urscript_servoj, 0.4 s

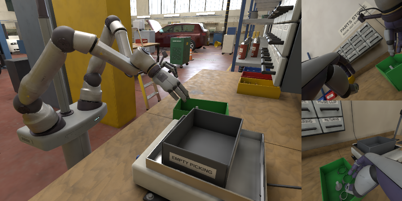R joints -33 46 92 -89 41 156, 676 62 114, 45 45 -77, 70 -72 -1, 25, tips 16 30 137, 24 72 138, 5 72 138, -11 31 88. L joints -14 18 133 24 -63 -30, 564 246 132, 76 8 -64, -64 -9 -77, 29, tips 17 -29 136, 25 -75 138, 6 -74 138, -11 -30 88. Camera 853 -633 391, -40 83 -39, 90 43 -2
servoj([-0.5770, 0.7978, 1.5999, -1.5601, 0.7236, 2.7140]) # right
rq_move(193) # right
set_thumb([0.016, 0.030, 0.137]) # right
set_index([0.024, 0.072, 0.138]) # right
set_middle([0.005, 0.072, 0.138]) # right
set_ring([-0.011, 0.031, 0.088]) # right
servoj([-0.2357, 0.3117, 2.3238, 0.4124, -1.0910, -0.5243]) # left
rq_move(184) # left
set_thumb([0.017, -0.029, 0.136]) # left
set_index([0.025, -0.075, 0.138]) # left
set_middle([0.006, -0.074, 0.138]) # left
set_ring([-0.011, -0.030, 0.088]) # left

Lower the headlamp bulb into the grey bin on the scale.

servoj([-0.5741, 0.8471, 1.5490, -1.5836, 0.7327, 2.7332]) # right
rq_move(194) # right
set_thumb([0.016, 0.031, 0.137]) # right
set_index([0.024, 0.073, 0.138]) # right
set_middle([0.005, 0.073, 0.138]) # right
set_ring([-0.011, 0.031, 0.089]) # right
servoj([-0.2351, 0.3115, 2.3242, 0.4106, -1.0905, -0.5230]) # left
set_thumb([0.017, -0.028, 0.137]) # left
set_index([0.024, -0.074, 0.138]) # left
set_middle([0.005, -0.075, 0.138]) # left
